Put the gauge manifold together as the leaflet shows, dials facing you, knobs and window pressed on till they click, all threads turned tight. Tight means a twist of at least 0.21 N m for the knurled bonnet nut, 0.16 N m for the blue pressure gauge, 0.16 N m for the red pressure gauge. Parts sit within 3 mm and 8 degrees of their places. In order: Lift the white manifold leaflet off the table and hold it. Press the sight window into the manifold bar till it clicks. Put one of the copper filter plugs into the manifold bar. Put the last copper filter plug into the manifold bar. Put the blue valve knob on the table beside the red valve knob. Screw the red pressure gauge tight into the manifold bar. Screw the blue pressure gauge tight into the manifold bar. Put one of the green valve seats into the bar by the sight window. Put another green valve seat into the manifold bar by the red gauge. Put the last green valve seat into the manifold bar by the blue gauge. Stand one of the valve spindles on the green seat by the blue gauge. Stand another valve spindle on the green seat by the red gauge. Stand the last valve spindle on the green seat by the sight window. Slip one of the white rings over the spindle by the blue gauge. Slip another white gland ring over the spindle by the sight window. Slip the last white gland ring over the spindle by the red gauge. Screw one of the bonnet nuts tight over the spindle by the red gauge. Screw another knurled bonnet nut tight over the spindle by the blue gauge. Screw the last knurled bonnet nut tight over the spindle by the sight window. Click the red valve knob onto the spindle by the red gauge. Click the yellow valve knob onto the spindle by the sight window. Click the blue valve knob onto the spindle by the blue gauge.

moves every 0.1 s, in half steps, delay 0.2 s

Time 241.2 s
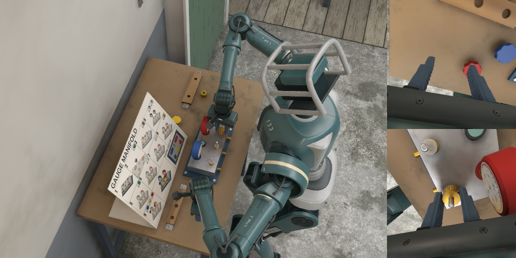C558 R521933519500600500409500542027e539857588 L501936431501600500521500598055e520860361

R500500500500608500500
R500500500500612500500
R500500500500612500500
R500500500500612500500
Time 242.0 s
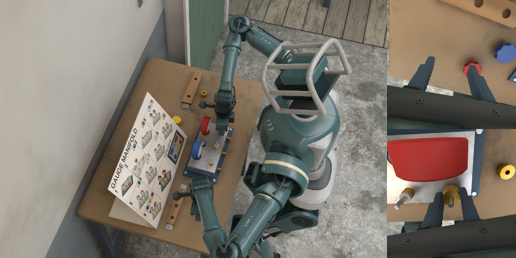C558 R521933518499600500532500595027e539859589 L501936431501600500521500598055e520859362

R499500503502614499500e500504500
R499500503502612499500
R499500503502612499500
R501500502502612499500
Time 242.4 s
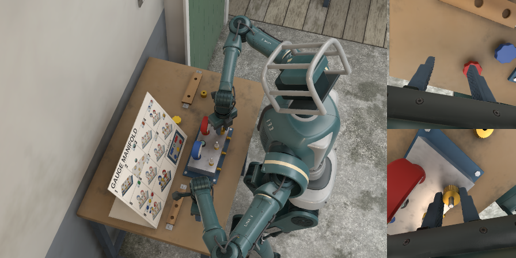C558 R521933518500600500592500540027e539861589 L501936431501600500521500598055e520859362

R501500502502612499500e501506502 Le502500499
R501500504501612497500
R501500502501612497500
R501500502501612497500
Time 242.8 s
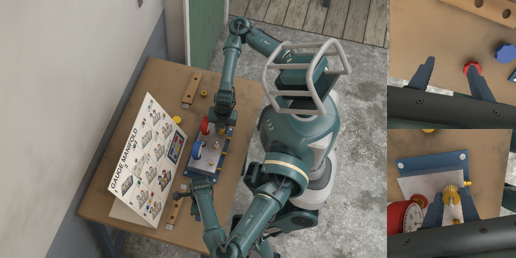C558 R521933518499600500587500451027e540863589 L501936431501600500521500598055e520859362

R501500502499614498500e503508503
R501500502500612500500 Le500506500
R503500501499612498500
R503500501499612498500
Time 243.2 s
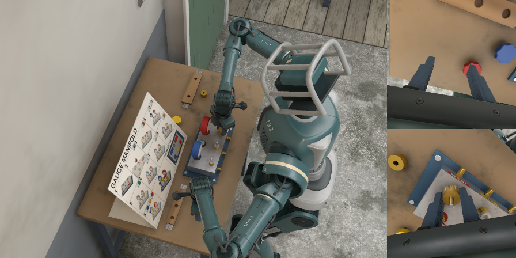C558 R521933519500600500532500405027e540865590 L501936431501600500521500598055e520859362

R503500501499612498500
R503500501499612498500e503506501
R502500499499612498500
R502500499499612498500
